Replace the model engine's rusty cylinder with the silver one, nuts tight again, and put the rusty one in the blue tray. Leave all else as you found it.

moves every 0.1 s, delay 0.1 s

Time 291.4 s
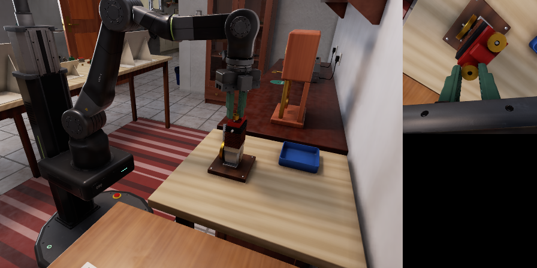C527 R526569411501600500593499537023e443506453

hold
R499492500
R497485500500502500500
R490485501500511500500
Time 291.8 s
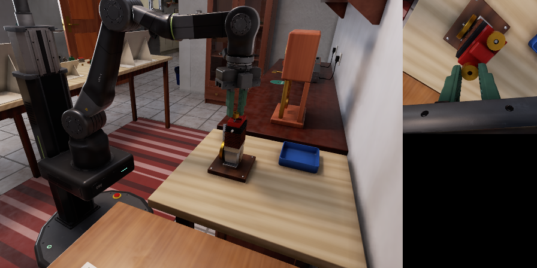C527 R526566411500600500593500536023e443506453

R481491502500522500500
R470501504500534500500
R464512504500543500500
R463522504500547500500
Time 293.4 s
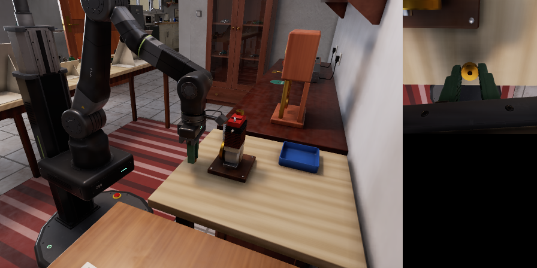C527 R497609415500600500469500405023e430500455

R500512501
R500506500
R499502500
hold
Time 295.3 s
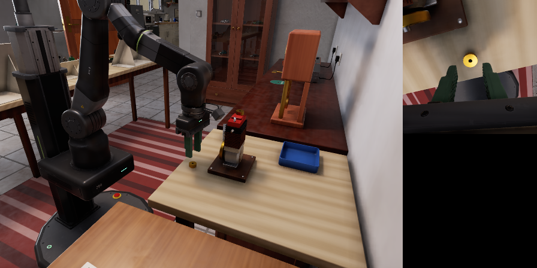C527 R498600415500600500439500421035e428499456

R510455503500549500500
R513456504501549500500
R517458505501549500500
R521460506500549500500
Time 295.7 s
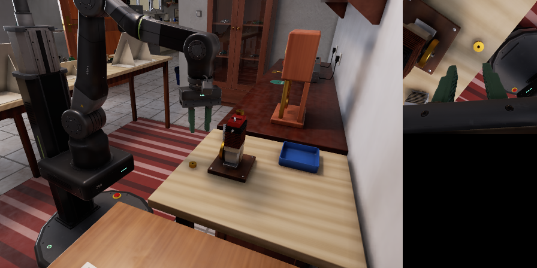C527 R503580417500600500402500481035e424497458

R527464508500549500500
R532468509500549499500
R537476510500549500500
R539482511501549500500
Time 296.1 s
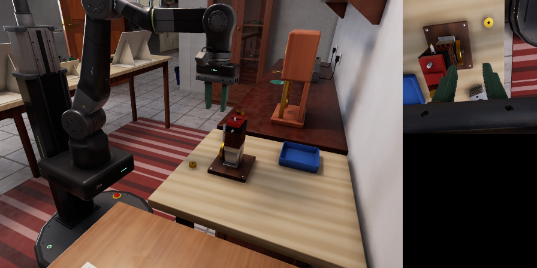C527 R515565420500600499414501551035e429499458

R539493510501546499500
R534503509500540499500
R520514506500524500500
R506519502500509500500
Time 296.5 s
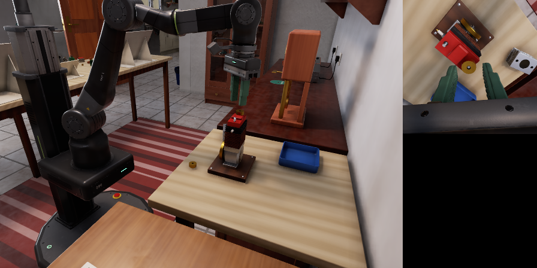C527 R531563423500600500460500592035e443506457

R499517500
R499513500
R499508500
hold
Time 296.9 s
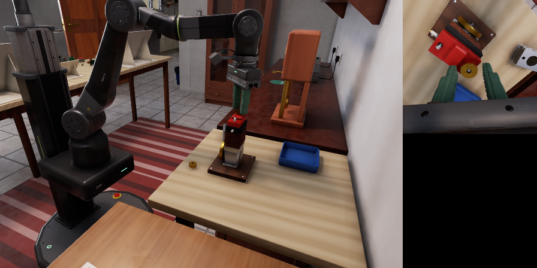C527 R532569424500600500463500593035e445507457

hold
hold
R499500500500500499465
hold
R499501500500500500500
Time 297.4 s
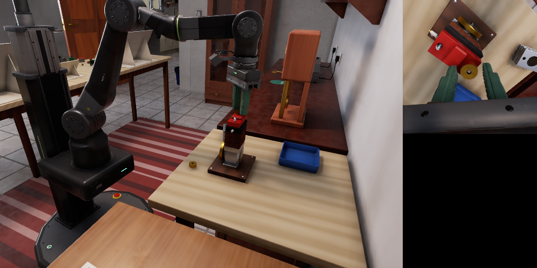C527 R532569423501600500463500593034e445507457

R499501500
R498501501500496500500
R499501501500478500500
R499501501500459500500
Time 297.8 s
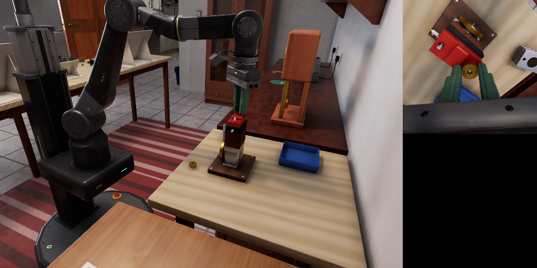C527 R532569423501600500458501591023e445507457

R499501501500449500500
R498501501500447500500
R498501501500446500500
R498501501500446500500
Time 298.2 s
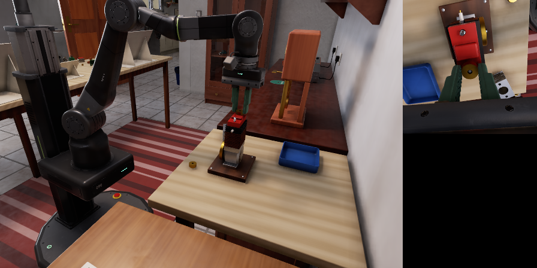C527 R532569423501600500408501539023e445507457

R498501501499447500500
R498501501499447500500
R498501501500446500500
R498501501500446501500
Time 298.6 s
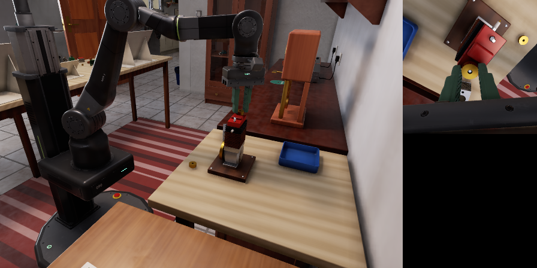C527 R532569423501600499407501463023e445507457

R497501501500447501500
R497501501500447501500
R497501501500447501500
R497501501500447501500
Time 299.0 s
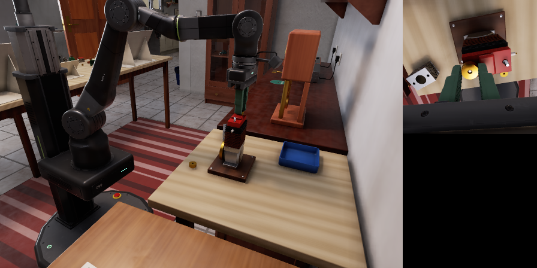C527 R532569423501600500460500408023e445507457

R497501501499446501500
R497501501499446501500
R497501501499447501500
R497501500499447501500
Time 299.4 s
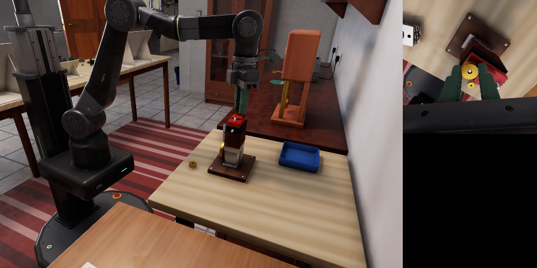C527 R532569423501600500537500407023e445507457

R497501500499447500500
R497501500500447500500
R497501500500446500500
R497501500499446500500
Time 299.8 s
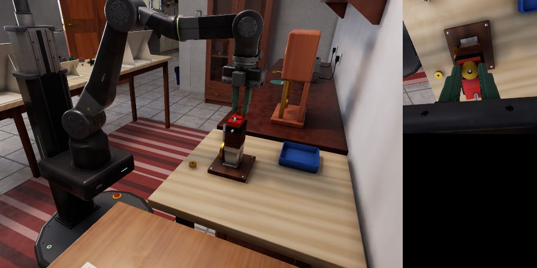C527 R532569423501600500591499459023e445507457

R498501500499447500500
R498501500499447500500
R498501500500447500500
R498501500500447501500
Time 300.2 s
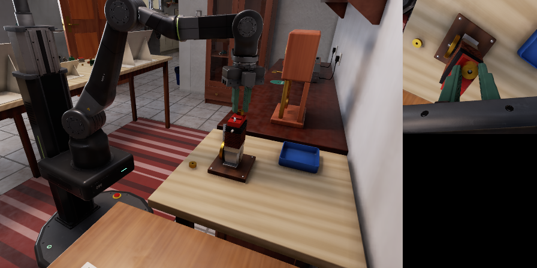C527 R532569423501600500593499536023e445507457

R498501500500447501500
R498501500499450500500
R498501500499469500500
R498501500500488500500
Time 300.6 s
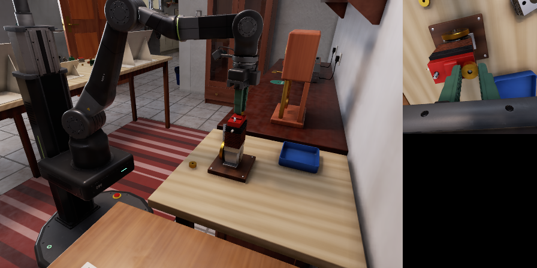C527 R532569423501600500546500589023e445507457

hold
hold
R498501500500501500514
R498501500500501500508
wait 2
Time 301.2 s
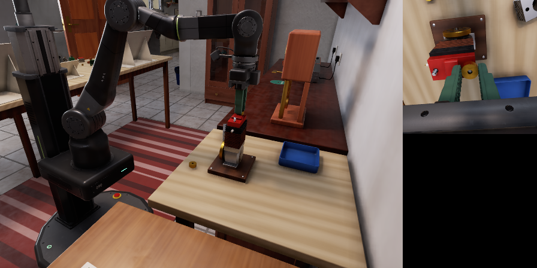C527 R532569423501600500542500591023e445507457

R499500500500504500500
R499500500500522500500
R499501500500542500500
R499501500501551500500
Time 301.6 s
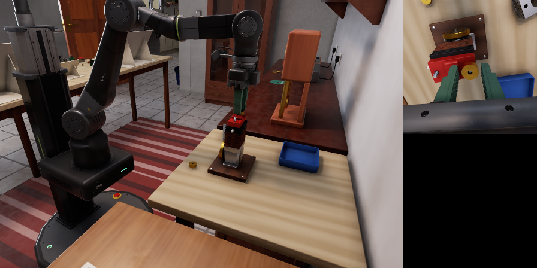C527 R531569423501600500553500585031e445507457

R499501500501553500500
R499500500500553500500
R499500500500553500500
R499500500500553500500
